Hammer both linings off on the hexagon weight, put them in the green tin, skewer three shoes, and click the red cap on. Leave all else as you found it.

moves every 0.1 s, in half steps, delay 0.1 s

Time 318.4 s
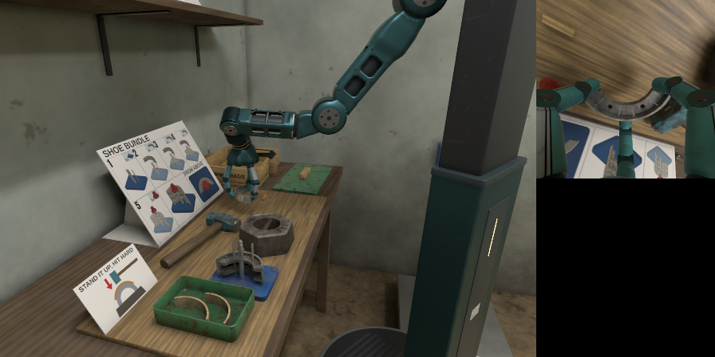C521 R476605504494600494462492408066t500454652i540523653m472516657e539542484

R468490442495538503500
R470490441495538503500
R470490441495538504500
R471492440495538504500
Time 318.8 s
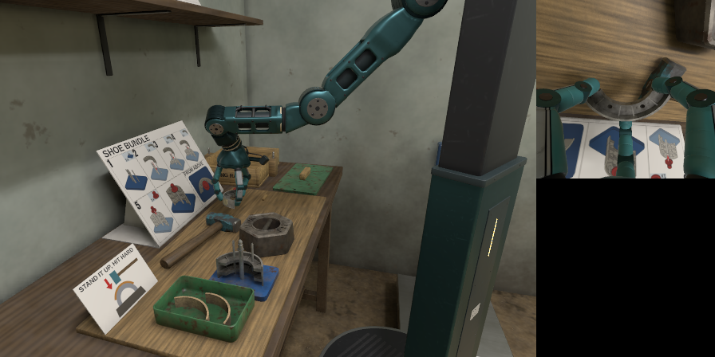C521 R470604493491599493441489420066t500454652i540523653m472516657e530535480

R474492441494538505500
R476492441494540505500
R478492440495540504500
R480490439495538504500
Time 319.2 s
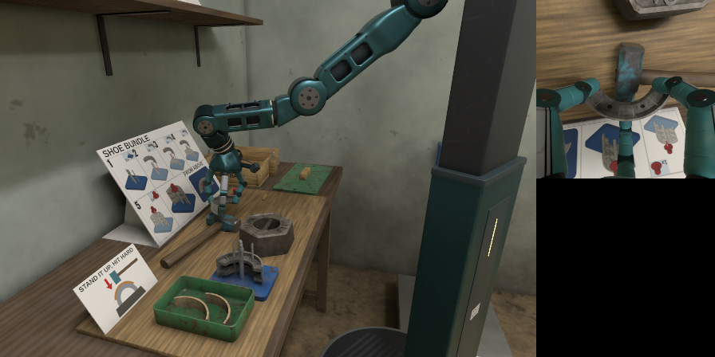C521 R463602478484599493419483444066t500454652i540523653m472516657e523528476

R484490439495538504500
R488492439494538505500
R493492439495538504500
R496490440495538503500
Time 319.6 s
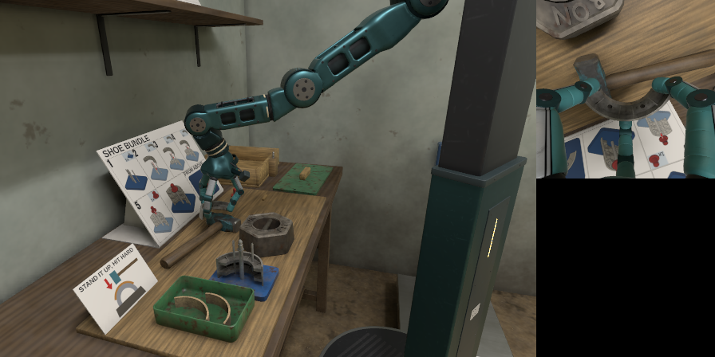C521 R460600465479598495407479470066t500454652i540523653m472516657e519522470

R497488439495538503500
R499488438496540502500
R502484439497540499500
R505482440496538497500
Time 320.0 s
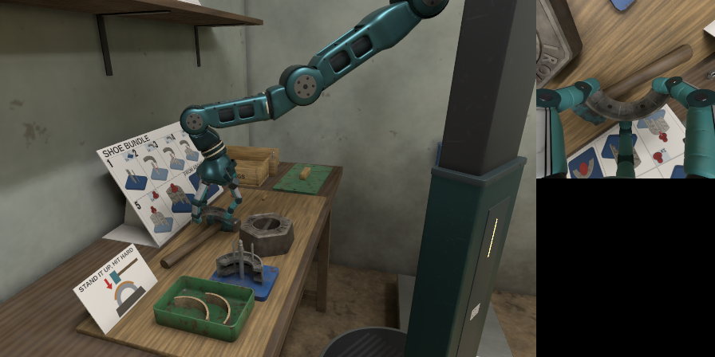C521 R459598452477597499403477498066t500454652i540523653m472516657e518520465

R509480440496538495500
R513476443497538493500
R514472442496538491500
R519474442497538490500
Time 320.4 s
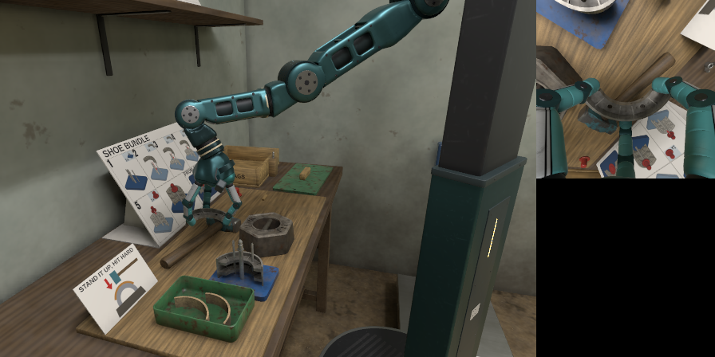C521 R462593439482598503405481526066t500454652i540523653m472516657e518518459

R523474442497536488500
R526474443497536488500
R532476442497536488500
R546482443496538487500
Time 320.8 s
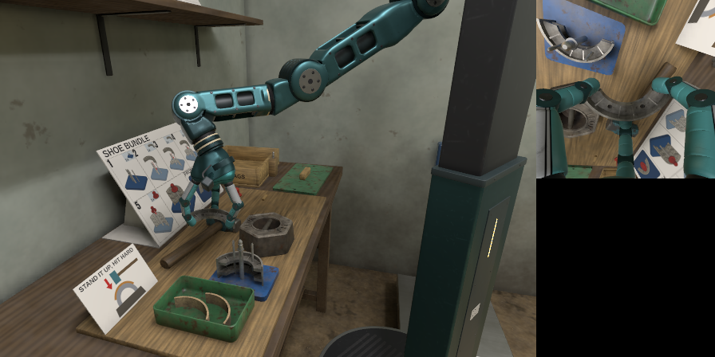C521 R467588427491599505415490552066t500454652i540523653m472516657e518517454

R563490446495538489500
R571500450496534491500
R560518467497524493500
R538532482498514496500
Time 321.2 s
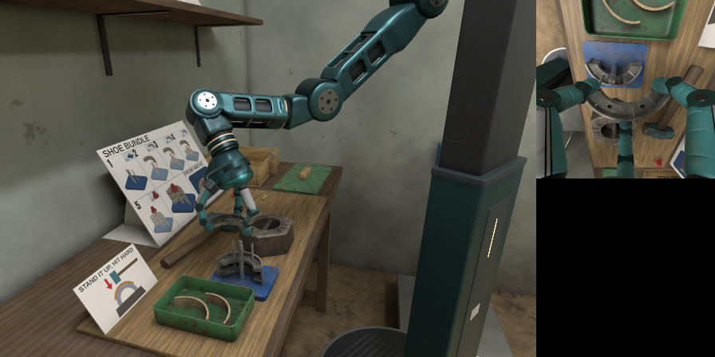C521 R480586415500600503430497572066t500454652i540523653m472516657e527527452

R516526492497506499500
R504510498
hold
hold
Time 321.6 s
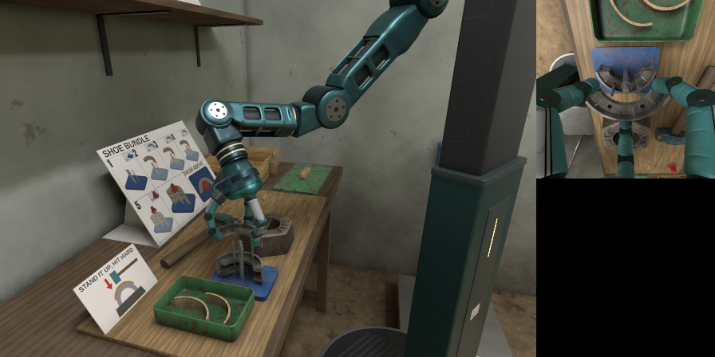C521 R483591414501600502434499575066t500454652i540523653m472516657e532532452

R502504499501502497500
R501510497503502496500
R499512498
R497512499
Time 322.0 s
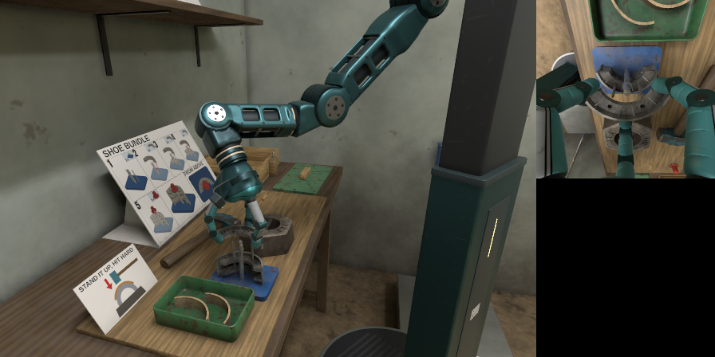C521 R483592414502600503434499575066t500454652i540523653m472516657e531531452

R500508500
R500504500
hold
hold
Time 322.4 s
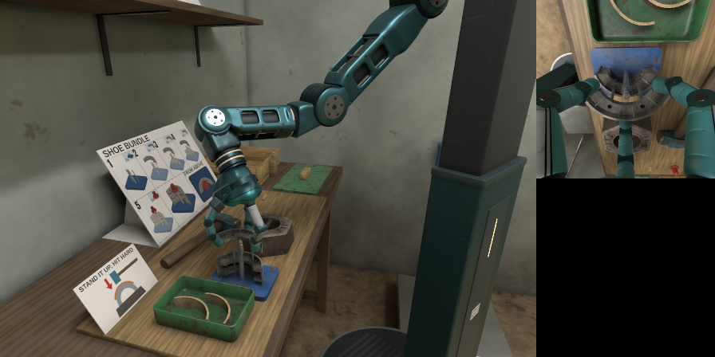C521 R483594413502600503434499575066t500454652i540523653m472516657e530530452

hold
R500502500
R500506500
R500508500
R500508500
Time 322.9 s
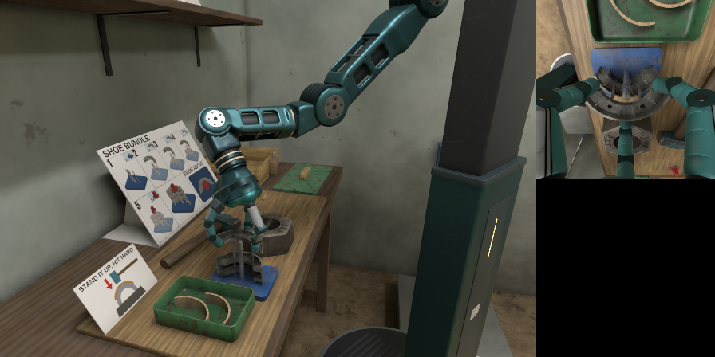C521 R483594413502600503434499575066t500454652i540523653m472516657e530530452

R500508500
R500508500
R500508500
R500508500
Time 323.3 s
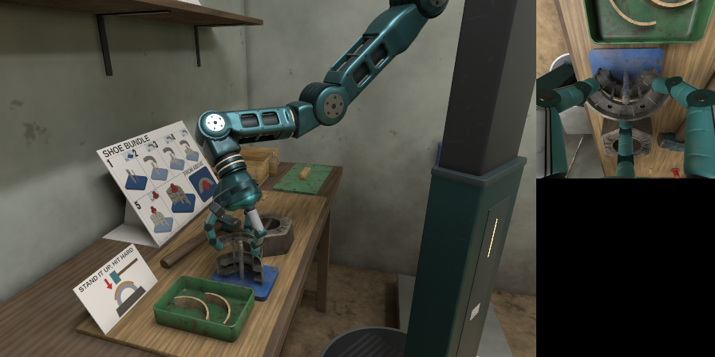C521 R483596413502600503434499575066t500454652i540523653m472516657e530530451

R500506500
hold
R500500500
hold
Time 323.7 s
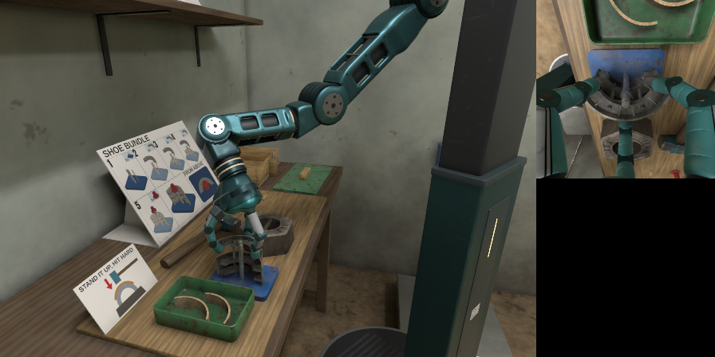C521 R483598413502600503434499575066t500454652i540523653m472516657e530529451

hold
R500510500
R500520500
R500520500
R500514500
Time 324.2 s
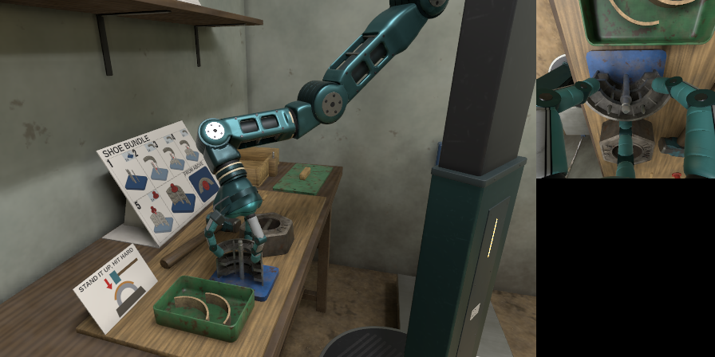C521 R483600413502600503434499575066t500454652i540523653m472516657e529529451

hold
hold
hold
Rt500493500i503502500m484509500
Rt500490500i504503500m483510501
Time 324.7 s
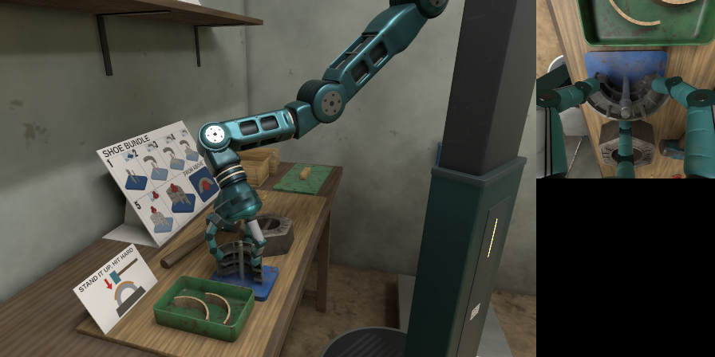C521 R483602413502600503434499575066t500454652i540523653m472516657e529528451

Rt500488500i505503500m482511501
Rt500498500i502501500m487507498
Rt500504501m495503497
Rt500506501i499499500m498501497
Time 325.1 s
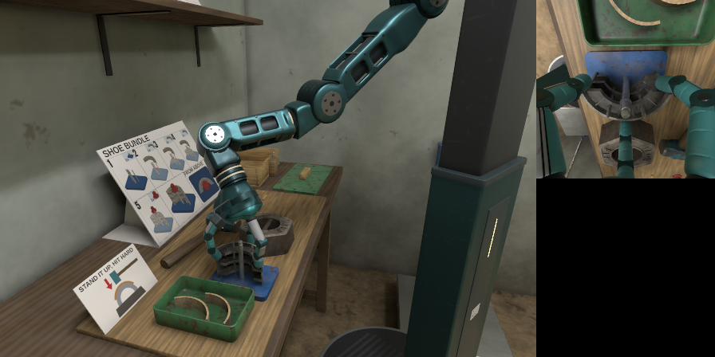C521 R483602413502600503434499575091t500444652i544526653m454527657e529528451

Rt500504500m502499497
Rm503498498
Rm502499498
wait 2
R499480498
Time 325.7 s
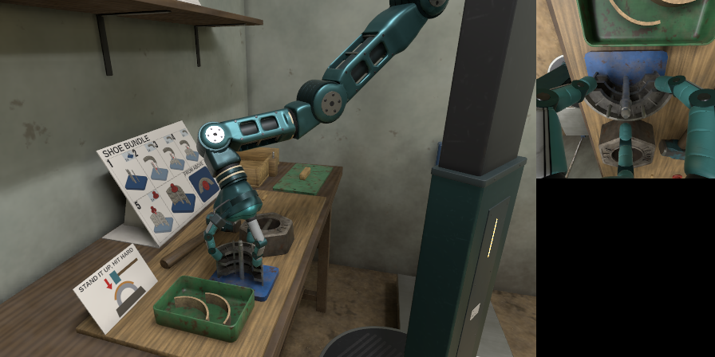C521 R483602413502600503434499575085t500450652i544525653m455526653e529528451

R497460495
R498446496
R501442502500502500500
R501450520499510503500
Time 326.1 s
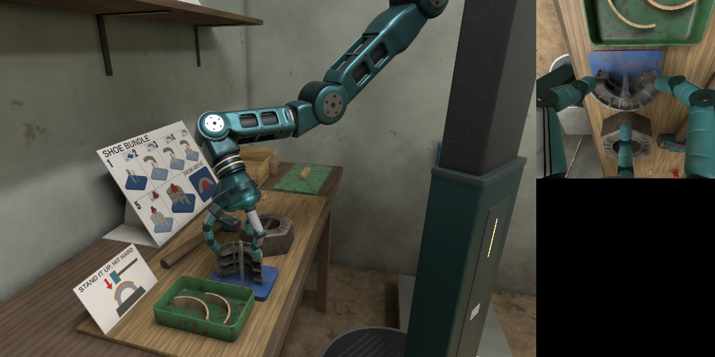C521 R483596413502600503434499575085t500450652i544525653m455526653e530529451

R502466537495518504500
R504482554495522507500
R503494565494528510500
R500500573493532512500
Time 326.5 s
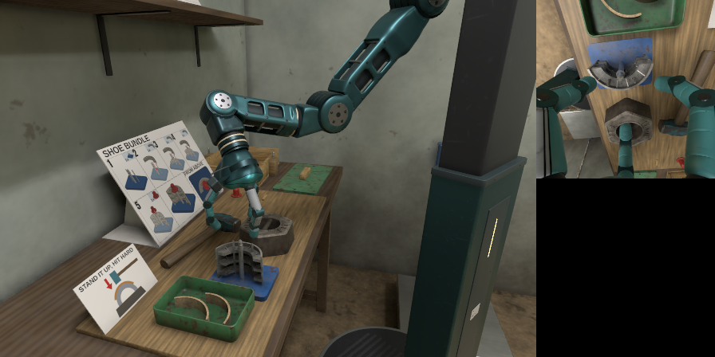C521 R483587419499600500443499582085t500450652i544525653m455526653e535536457

R499500576491534513500
R497500577491536513500
R495500578493538512500
R492502575494536512500
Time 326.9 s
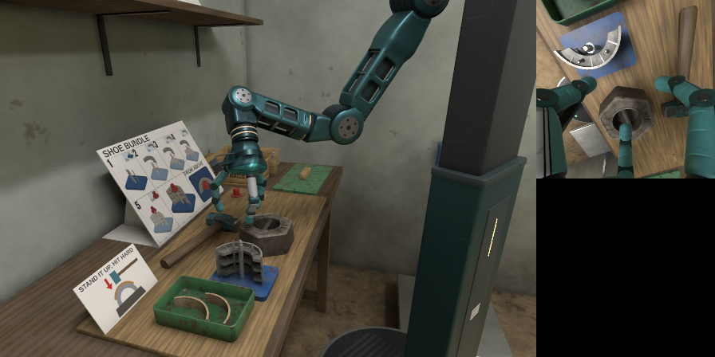C521 R482586435489599495465500594085t500450652i544525653m455526653e545546468

R490504576494536512500
R490506576494538512500
R492506575494538510500
R492508575495538509500
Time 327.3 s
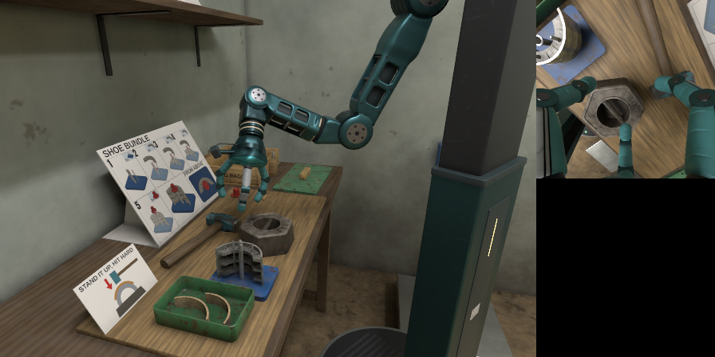C521 R480587452479598495492504600085t500450652i544525653m455526653e554551475

R490508576495538507500
R488508577495538507500
R488508577495540504500
R488508577496540502500
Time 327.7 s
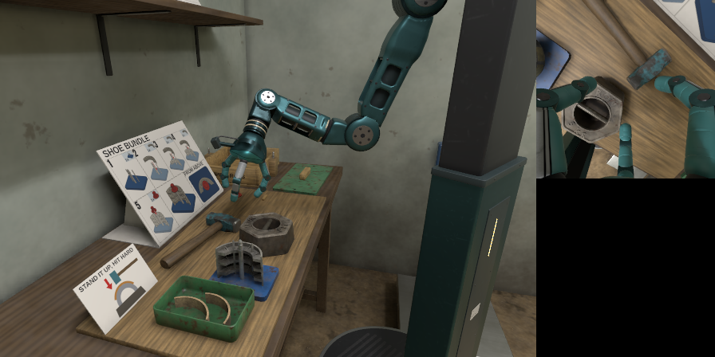C521 R478588468472596497520509598085t500450652i544525653m455526653e561553480

R488508577496540502500
R489510579496538500500
R490510576495538498500
R488510577496540495500
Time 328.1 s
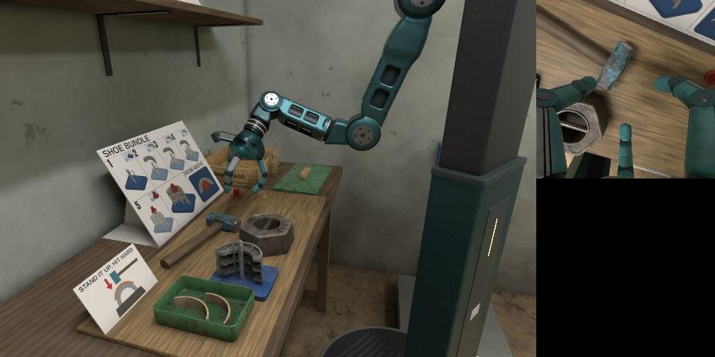C521 R476590485472596502547512587085t500450652i544525653m455526652e563554484

R488510577495540494500
R490510576494538492500
R489510574494538492500
R489510574496538491500
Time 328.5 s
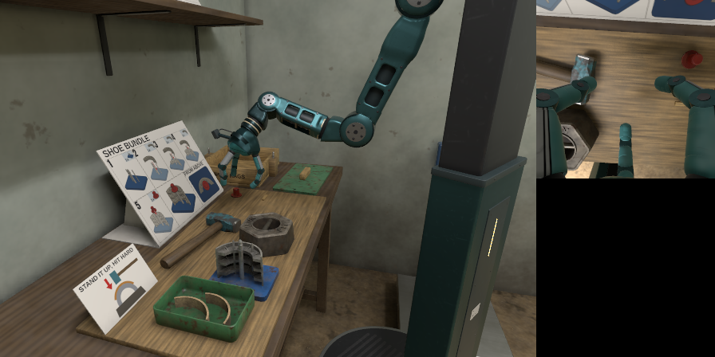C521 R473593501477597504571514569085t500450652i544525653m455526652e560552488

R489510574495538489500
R491510573493536490500
R491510573493536490500
R492510571494536487500
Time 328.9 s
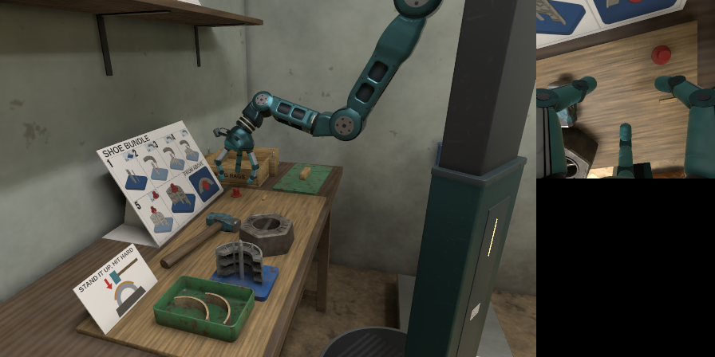C521 R471595517486599505588510546085t500450652i544525653m455526653e554549494

R491512569494536487500
R491520569494536487500
R493528563494532487500
R495540540497522493500
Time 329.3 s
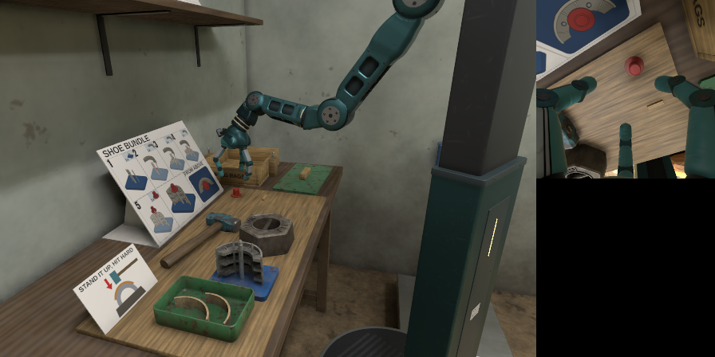C521 R470598532496600501598503520085t500450652i544525653m455526652e546543502

R498546519501510497500
R500532504
hold
hold
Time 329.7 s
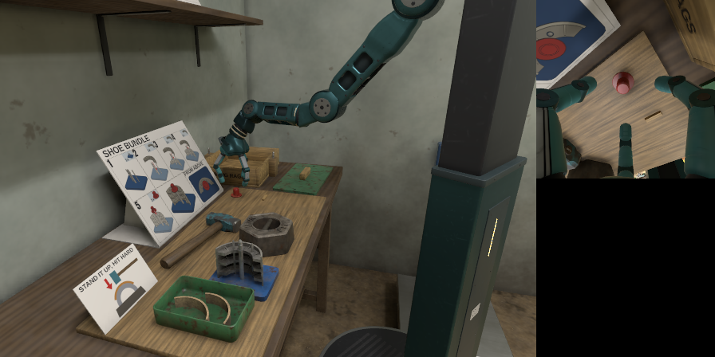C521 R469606538501600500599499510085t500450652i544525653m455526652e542539505

hold
R497518499t500503500i498499500m502499500
R495534498498498501500t500508500i493496500m507496500
R496536500t500512500i490494500m510494500
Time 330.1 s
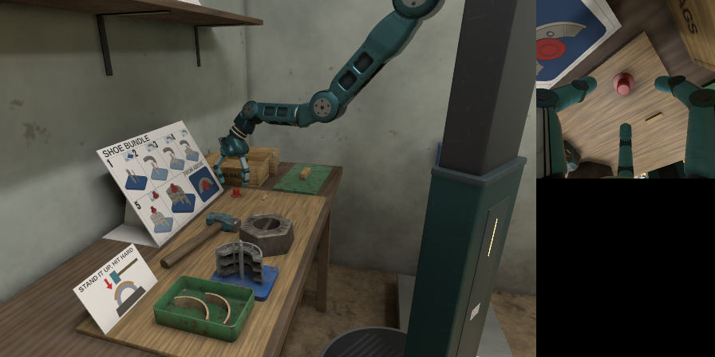C521 R469608538500600500599500510084t500451652i543525653m455526652e542539505

R498532501t500512500i489494500m510494500
R500530500t500512500i489494500m510494500
R500522500t500512500i489494500m511494500
R500514500t500512500i489494500m511494500
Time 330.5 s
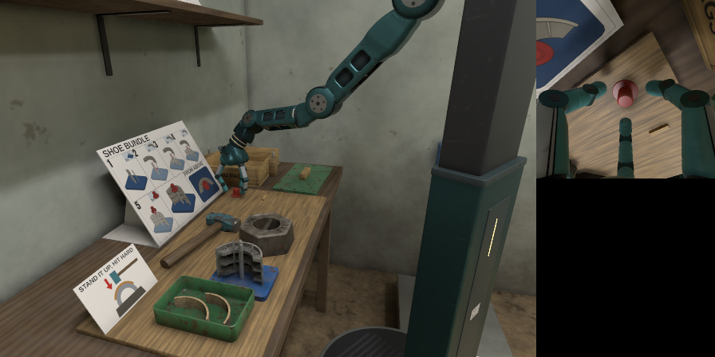C521 R468615538500600499599500511057t500465652i531518653m466519653e539536507

Rt500512500i489494500m511494500
R500502500t500512500i489493500m511494500
Rt500511500i489494500m511494500
Rt500505500i494497499m510494499
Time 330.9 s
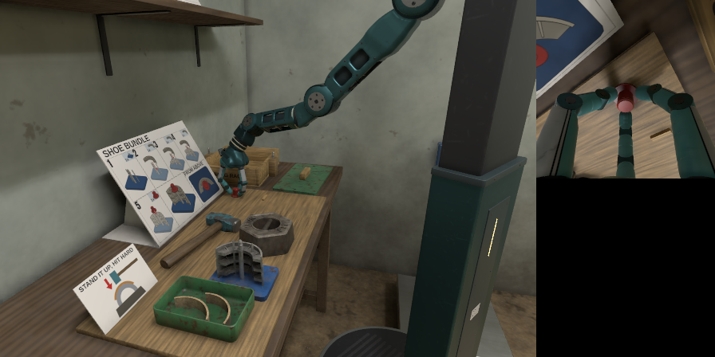C521 R468617538500600500599500511027t500481652i519511653m479512653e538535508

Rm503498499
Rt500511494i485491491m514492491
Rt500521488i473485482m525486483
Rt500518490i477487485m522487486
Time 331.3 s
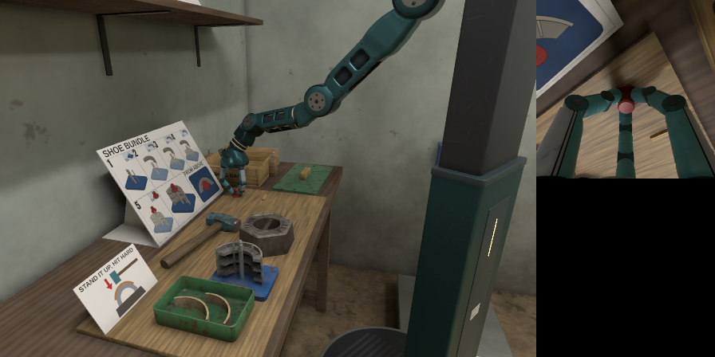C521 R469617538500600500599500511016t500485653i514508653m484509653e539535508

Ri477487485m523487485
Rt500518490i477486484m524486484
Ri476486483m525485483
Rt500519489i475486483
Ri475485482m526485482
Rt500520488m527484481
Ri474485481
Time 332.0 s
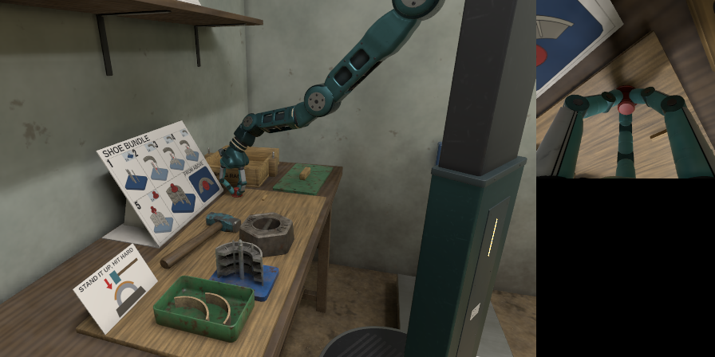C521 R469617538500600500599500511014t500487652i513507652m484509652e539535508

Rt500521488i473484480m528483480
Rt500522487i472484479m529483479
R500496500t500522486i471483478m530482477
R499476494501498502500t500523486m531482477
R501456484502492504500i470483477
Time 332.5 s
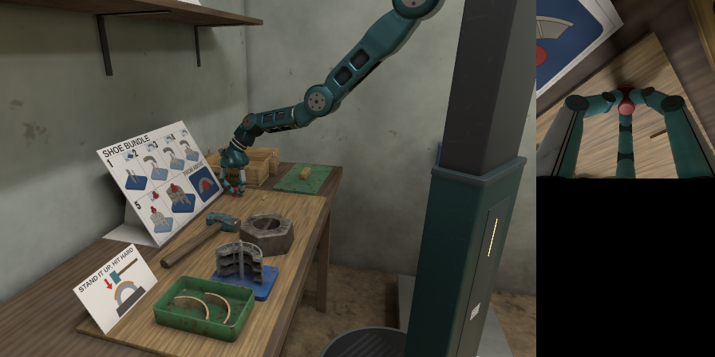C521 R468617538500600500599500511014t500487651i513507652m484509652e539535508

R504456458503482507500t500524485i469482476m532481475
R506464435505472511500i469482475m533481474
R507470421506466513500
R508472419507464514500
